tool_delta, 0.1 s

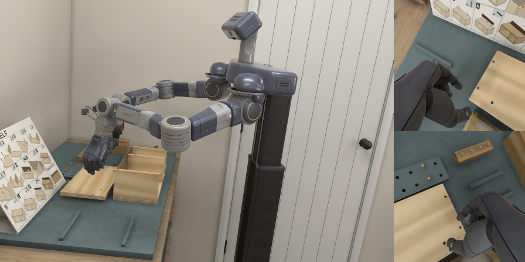R -341 557 1620, 14 86 -49, -48 49 73, 22, tips 15 21 125, 15 72 125, 6 44 74, -10 40 66, -21 39 59. L -312 512 1310, 14 87 47, 46 -48 75, 22, tips 15 -21 124, 15 -72 125, 6 -44 74, -10 -40 66, -21 -39 59. Base. Camera 678, 3 25 97, 99 -10 0

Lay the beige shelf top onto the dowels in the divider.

R502509502500505518501t500500500i500500500m500500500r500500500l501500500 L515485517499505485501t500500500i500500500m500500500r500500500l500500500 B500500500
